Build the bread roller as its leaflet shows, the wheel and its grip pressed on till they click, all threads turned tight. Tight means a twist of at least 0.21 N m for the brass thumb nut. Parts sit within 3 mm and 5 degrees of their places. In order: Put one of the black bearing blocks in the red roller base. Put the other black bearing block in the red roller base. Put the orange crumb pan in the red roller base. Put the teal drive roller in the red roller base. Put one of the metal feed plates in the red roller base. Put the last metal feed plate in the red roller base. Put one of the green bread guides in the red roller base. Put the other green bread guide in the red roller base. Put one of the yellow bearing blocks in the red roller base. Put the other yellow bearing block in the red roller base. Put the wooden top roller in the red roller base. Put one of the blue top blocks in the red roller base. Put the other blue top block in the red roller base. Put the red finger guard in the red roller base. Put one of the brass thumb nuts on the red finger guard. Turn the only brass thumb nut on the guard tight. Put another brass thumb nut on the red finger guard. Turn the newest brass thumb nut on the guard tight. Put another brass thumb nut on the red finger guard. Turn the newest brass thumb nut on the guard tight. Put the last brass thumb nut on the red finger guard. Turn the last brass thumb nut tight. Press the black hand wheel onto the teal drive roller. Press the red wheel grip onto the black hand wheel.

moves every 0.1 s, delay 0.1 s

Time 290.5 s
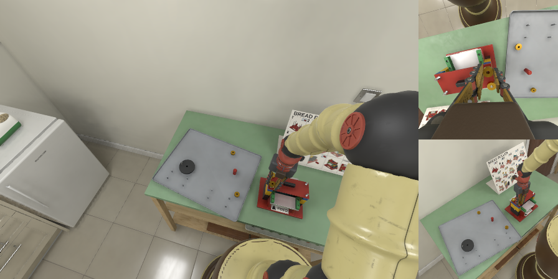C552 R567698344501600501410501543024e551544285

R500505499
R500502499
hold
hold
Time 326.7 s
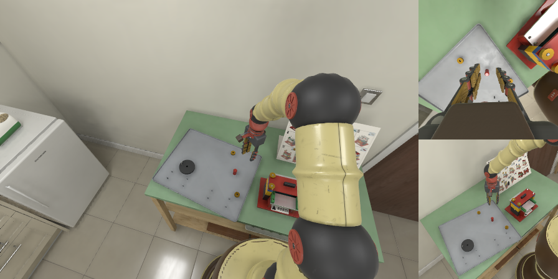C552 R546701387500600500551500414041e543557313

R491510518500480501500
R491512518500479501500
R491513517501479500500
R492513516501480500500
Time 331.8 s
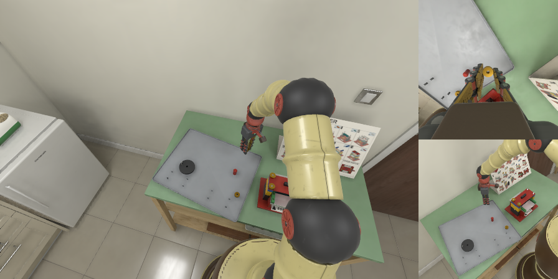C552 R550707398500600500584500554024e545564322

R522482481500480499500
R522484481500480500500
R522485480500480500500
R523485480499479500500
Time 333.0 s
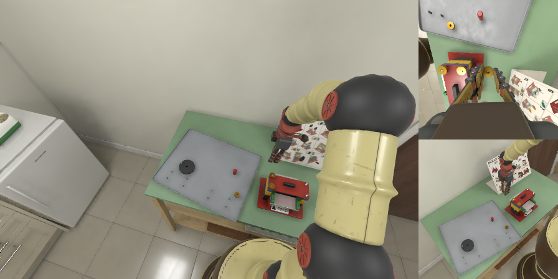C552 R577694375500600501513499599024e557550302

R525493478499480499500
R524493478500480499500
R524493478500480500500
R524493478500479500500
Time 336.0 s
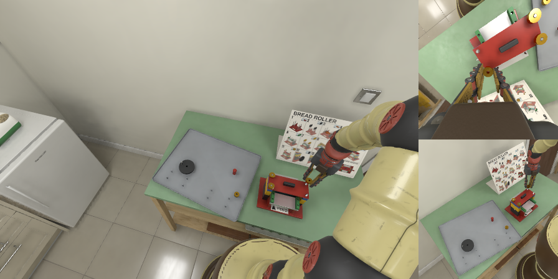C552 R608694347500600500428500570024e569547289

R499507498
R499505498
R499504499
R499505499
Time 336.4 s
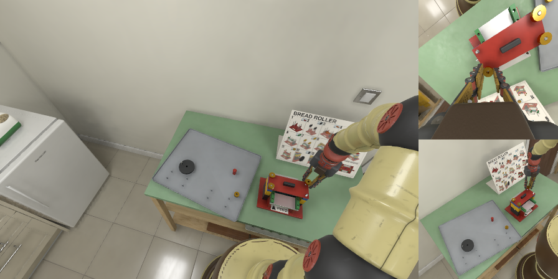C552 R609697346501600501428500570024e570548290

R499505499
R499505499
R499502499
hold
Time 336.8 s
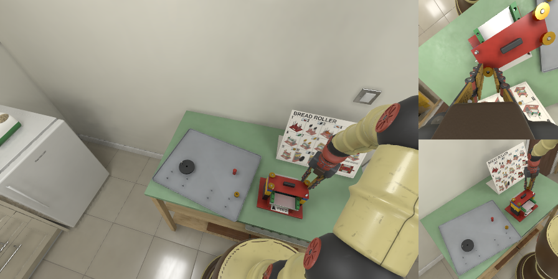C552 R609699347500600501428500570024e570549291

hold
R500501499500521500500
R500501499501543500500
R500501499501556500500
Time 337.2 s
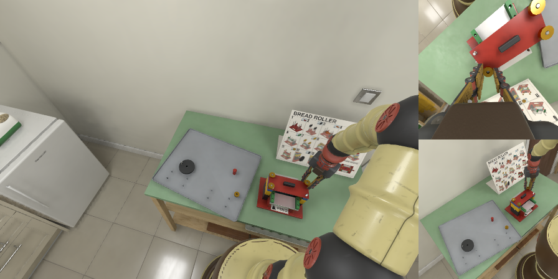C552 R609699347500600501449500586024e571549291

R500501498500558500500
R500501498500558500500
R500501498501558500500
R500501498501557500500
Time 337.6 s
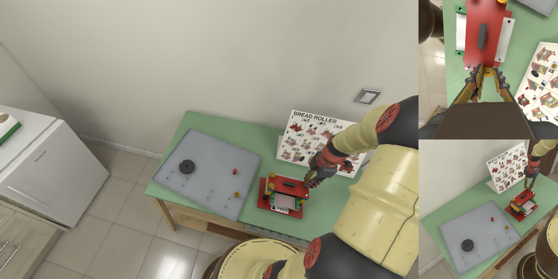C552 R609699347501600501526499597024e571549291

R500501498501557500500
R500501498500558500500
R500501498501558500500
R500501498501558500500
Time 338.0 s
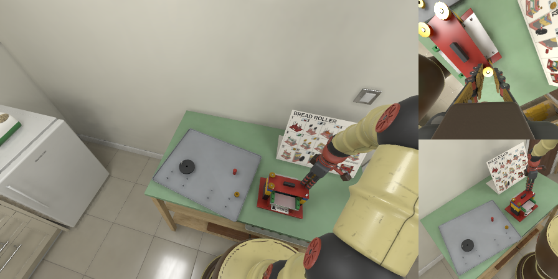C552 R609699346501600501587499550024e571549291

R500501498501558500500
R500501498500558500500
R499501498500557500500
R499501498501557500500
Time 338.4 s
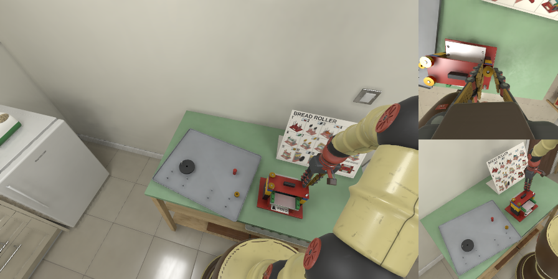C552 R609699346501600501596499473024e571549291

R499501498501557500500
R499501498501558501500
R499501498500558501500
R499501498501558501500
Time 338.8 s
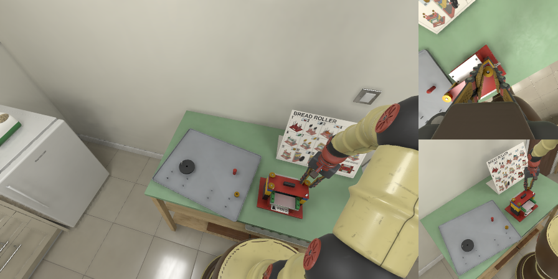C552 R609700346501600501549500413024e570549291

R499501498501558500500
R499501498501558500500
R499501499500557500500
R499501499500557501500
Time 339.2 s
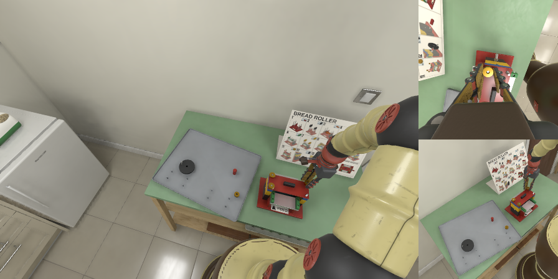C552 R608700346501600501472501404024e570549291

R499501499501558501500
R499501499501558500500
R499501499500558500500
R500501499501557500500
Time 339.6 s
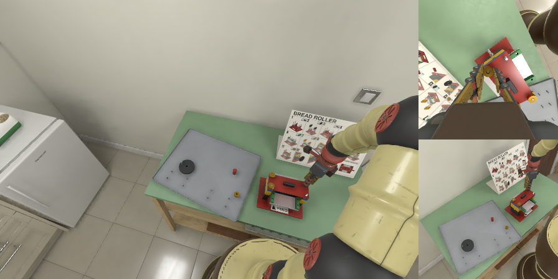C552 R608700347501600500412501452024e570549291

R500501499501558500500
R500501499501558500500
R500501499500554500511
R499501499500535500500
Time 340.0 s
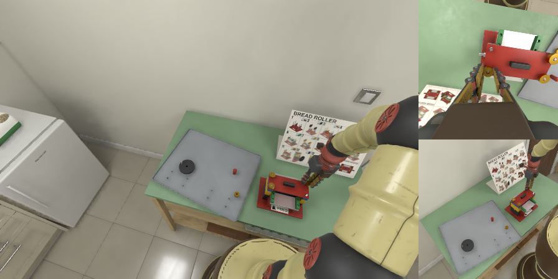C552 R609700347501600501404501527024e570549292

R499501499500515500500
hold
hold
hold
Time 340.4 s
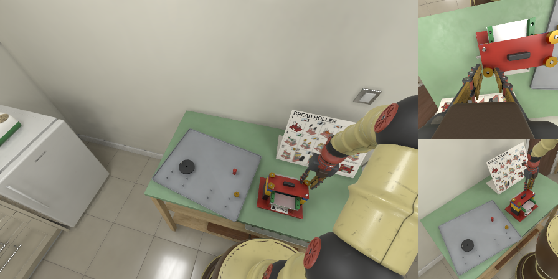C552 R608701347501600500408500540036e570550292

R499498498500497500500
R499498497500478500500
R500498498500456500500
R500498498500443500500
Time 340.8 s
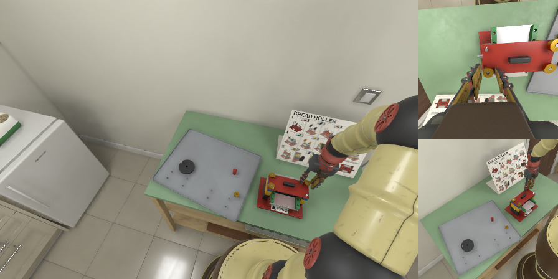C552 R608700346501600501401501512036e570550291

R499498499500441500500
R499499499500441499500
R499499499500441499500
R499498498500441500500
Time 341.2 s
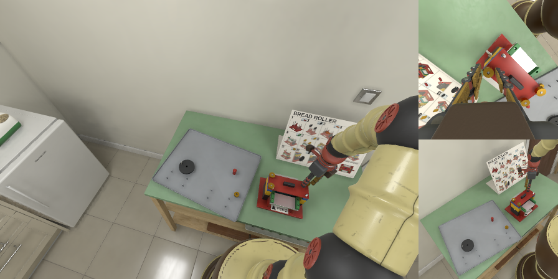C552 R608701346501600501424501435036e570549291

R499498498500441500500
R499498499500440500500
R499499499499440500500
R499498499499441499500
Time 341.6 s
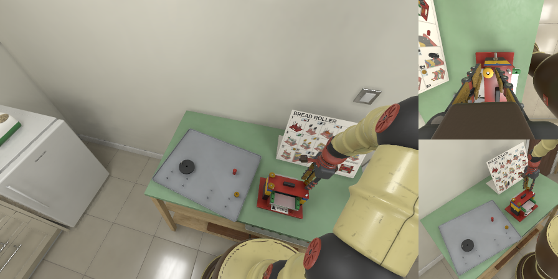C552 R608700346501600501496501400036e570549291

R499499499500441499500
R499498499500441500500
R499498498500441500500
R500498499500441500500
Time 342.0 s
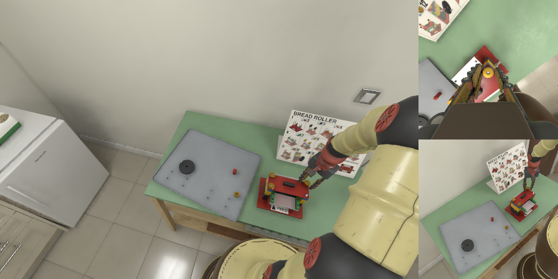C552 R608700346501600501570500429036e570549291

R499499499500441500500
R499499499500441499500
R499498499500441499500
R499498498500441499500
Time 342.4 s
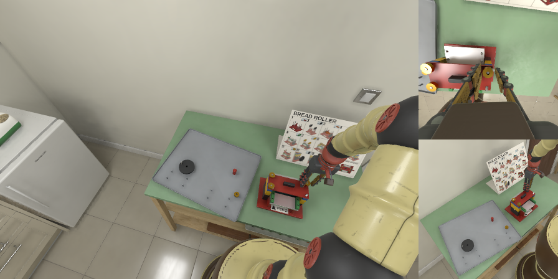C552 R608700346501600501600499503036e570549291

R499498499499441500500
R499499499499440500500
R499498499500440499500
R499498499500441499500
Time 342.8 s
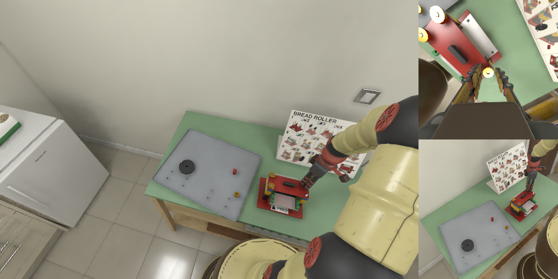C552 R608700346501600501565499576036e570549291

R499498498500441500500
R499499499500441500500
R499499499500441500500
R499498499500441499500
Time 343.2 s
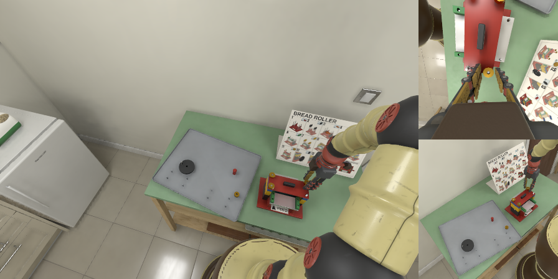C552 R608701346501600501489499599036e571549291

R499498499500444499500
R499498499500464500500
R499499498500485500500
hold
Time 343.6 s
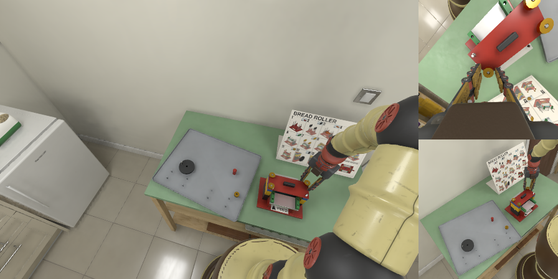C552 R609700346501600501440500580036e570549291

hold
hold
R498497499
hold
R498496499
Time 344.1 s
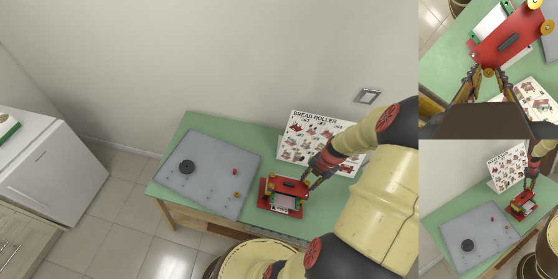C552 R608700346501600501440500580036e570549291

hold
R499497499500500500464
hold
hold
hold
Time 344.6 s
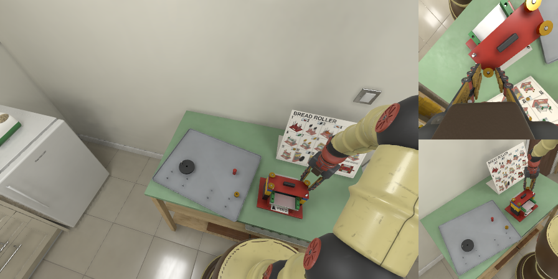C552 R608700346501600501440500580036e570549291

hold
hold
hold
hold
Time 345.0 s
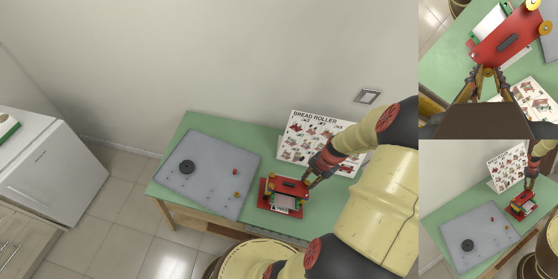C552 R608700346501600501440500580025e570549291

hold
hold
R499498498500512500500
R499498498500534500500
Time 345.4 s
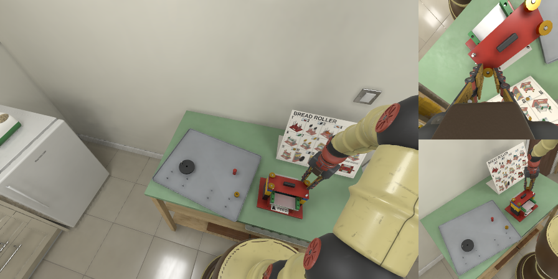C552 R608700346501600501441500581025e570549291

R499498498500552500500
R499498498500559500500
R499498498501560500500
R499498498501560500500
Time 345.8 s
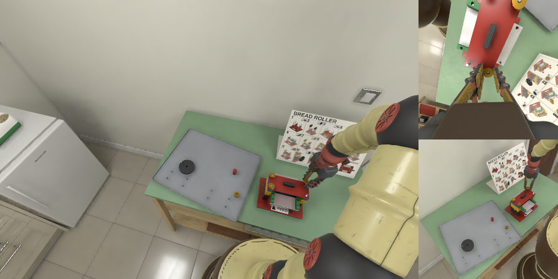C552 R608700346501600501506499600025e570549291

R499498498501560501500
R499498498501560501500
R499498498500560500500
R498498498500560500500
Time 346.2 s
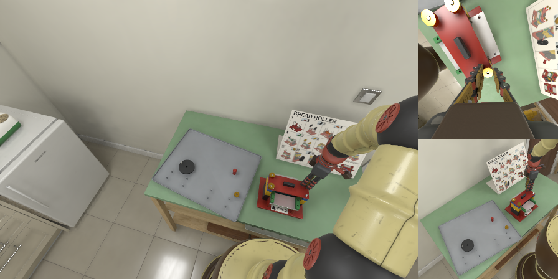C552 R608700346501600501577499563025e570549291

R498498498500560500500
R498498498501560501500
R498498498501560500500
R498498498501560500500
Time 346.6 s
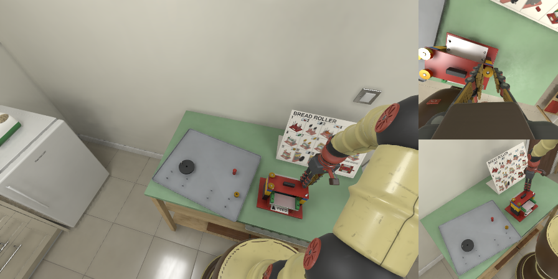C552 R608700346501600501599499486025e570549291

R498498498500559501500
R498498499500559501500
R498498499500560501500
R498498499501560501500
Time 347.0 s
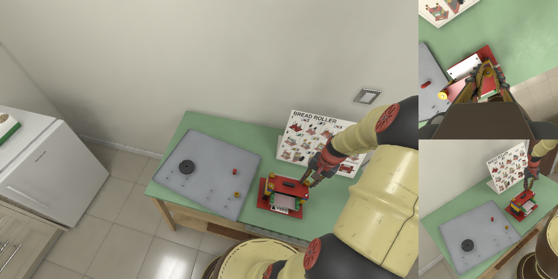C552 R608700346501600500558500418025e570549291

R498498499501560501500
R498498499501560500500
R498498499501560500500
R498498499501560500500
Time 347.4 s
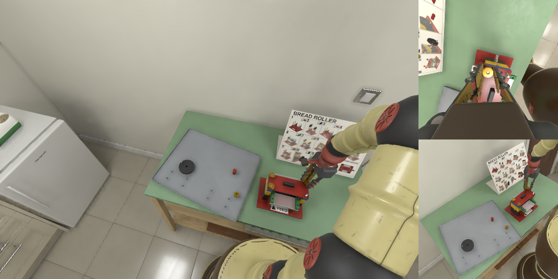C552 R608700346501600500479500402025e570549291

R499498499501560500500
R499499499501560500500
R499499499501559500500
R499499499501559500500
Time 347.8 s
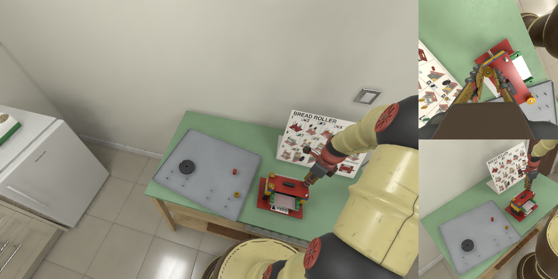C552 R608700346501600500414500450025e570549291

R499499499501559500500
R499499499501560500500
R499499499501547499511
R499498499500525499500
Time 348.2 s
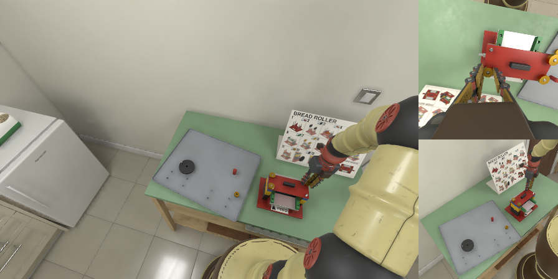C552 R608700346500600501404500529025e570549291

hold
R500498499500501500500
hold
hold
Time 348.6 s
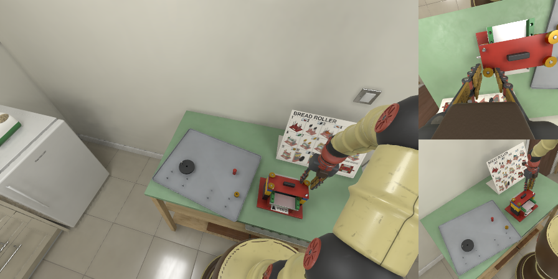C552 R608700346501600501409500541036e570549291

R498499499500487500500
R498499499500466500500
R499498499500448500500
R500498499500442499500
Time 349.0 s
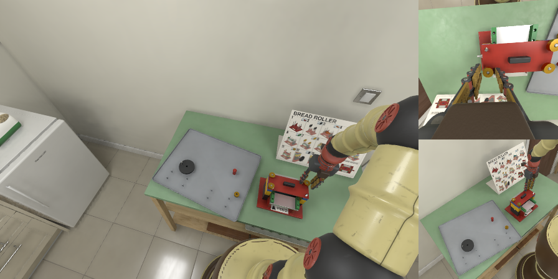C552 R608700346501600501401500512036e570549291

R499498498500441499500
R498499498500441500500
R499498499499440500500
R500498499499441500500
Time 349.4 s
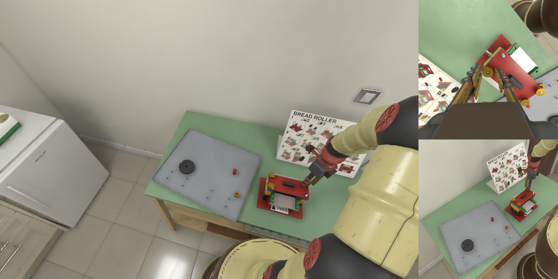C552 R608700346501600501423501436036e570549291

R499498499500441500500
R499499499500441500500
R499498498500441499500
R499498498500441499500
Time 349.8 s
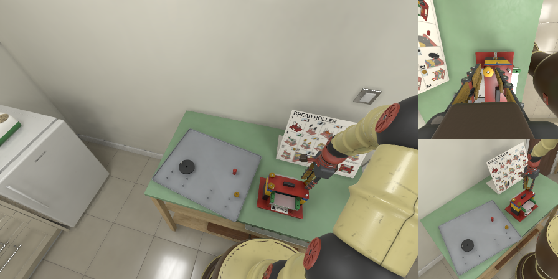C552 R608700346501600501495501400036e570549291

R499498499500441500500
R499499499499440500500
R500499499499440500500
R499499499500441500500
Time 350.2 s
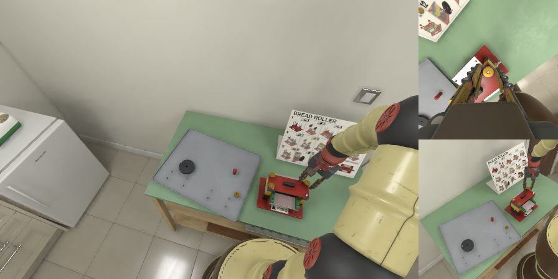C552 R608700346501600501570500429036e570549291

R499498499500441500500
R499498499500441499500
R499498499500441499500
R499498499500441500500
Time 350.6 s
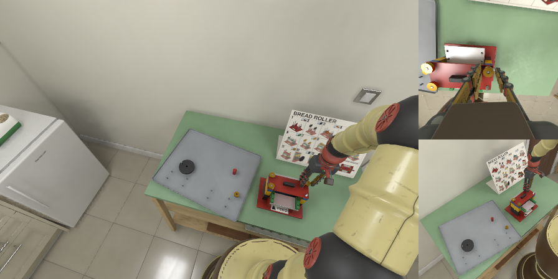C552 R608700346501600501600499503036e570549291

R499498499500441500500
R499498499500441500500
R499499498500441499500
R499499498500441499500
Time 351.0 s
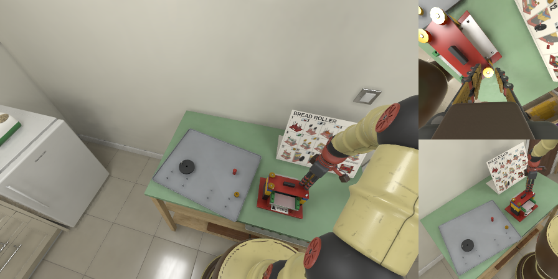C552 R608700346500600501566499575036e570549291

R499498499500441499500
R499498499500441500500
R499498499500440500500
R499499499500440500500
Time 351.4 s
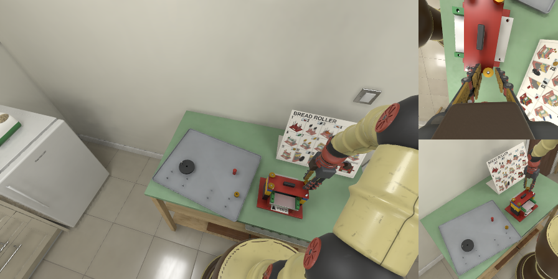C552 R608700346501600501490499600036e570549291

R499498499500453499500
R499498499500475499500
hold
hold
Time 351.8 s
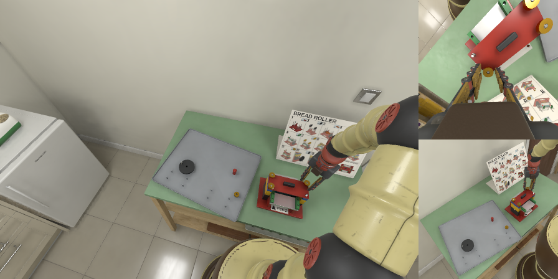C552 R608700346501600501440500580036e570549291

hold
R499499498500501500464
hold
R499498498500500500500
R499498499
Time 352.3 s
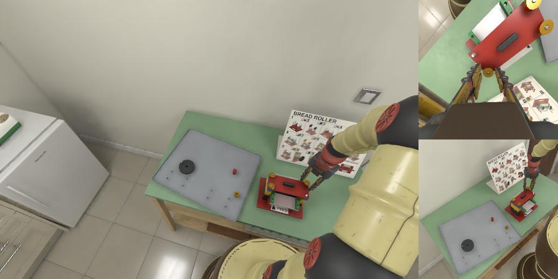C552 R608700346501600501441500581036e570549291

hold
hold
hold
hold
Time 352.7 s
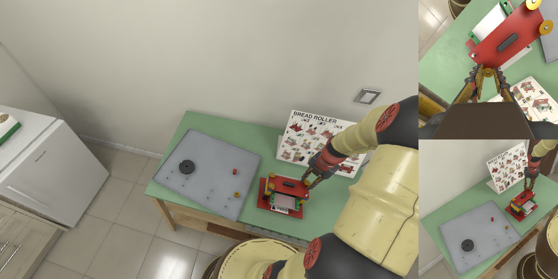C552 R608700346501600501441500581025e570549291

hold
hold
R499498499500512500500
R499498499500534500500
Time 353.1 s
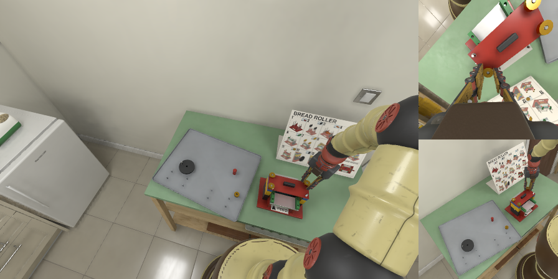C552 R608700346501600501441500581025e570549291

R499498499500552500500
R499498498500558500500
R499498498501559500500
R499498498501559500500
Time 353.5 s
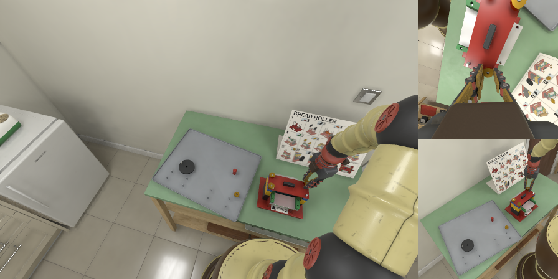C552 R608700346501600501507499600024e570549291

R499498498501559501500
R499498498501559501500
R499498498501560500500
R499498498500560500500
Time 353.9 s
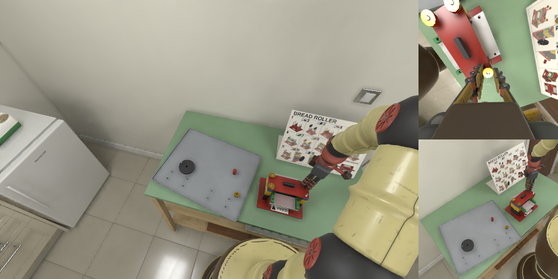C552 R608700346501600501578499563024e570549291

R499498498500559500500
R499498498500559500500
R499498498500559501500
R498498498501559501500
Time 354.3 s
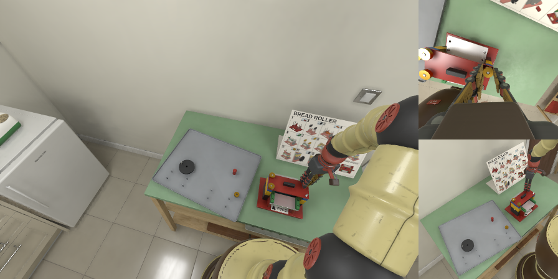C552 R608700346501600501599499486024e570549291

R498498498501559500500
R498498498501560500500
R498498498500560501500
R498498498501559501500
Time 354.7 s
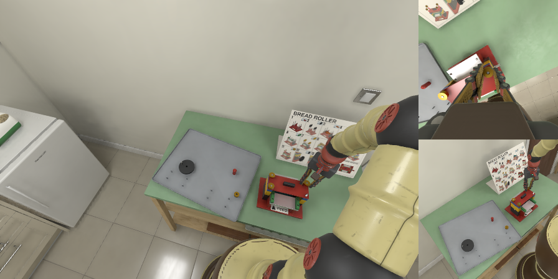C552 R608700346502600501557500418024e570549291

R498498498501559501500
R498498499501559500500
R498498499501559500500
R498499499501559500500
